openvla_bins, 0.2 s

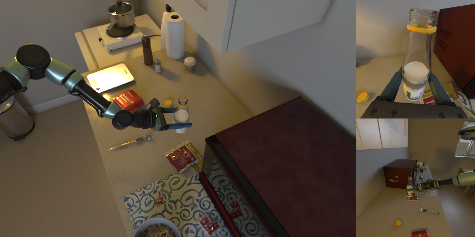R 28 -3 863, 87 -3 49, 31 81 -49, 56. Camera 833, -1 -62 -78

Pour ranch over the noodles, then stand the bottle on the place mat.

121 156 103 147 135 144 143
